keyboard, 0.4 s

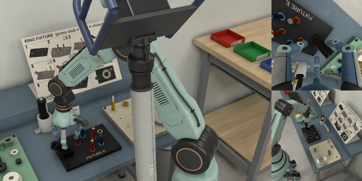R -251 903 968, -3 100 -3, -85 -4 -53, 60, tips 0 -37 146, 34 19 146, -33 19 146. Base. Camera 978, 1 57 82, 100 -2 0

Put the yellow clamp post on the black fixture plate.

> r8 x14 thumb 0 11 0 index -10 -6 0 middle 9 -6 0
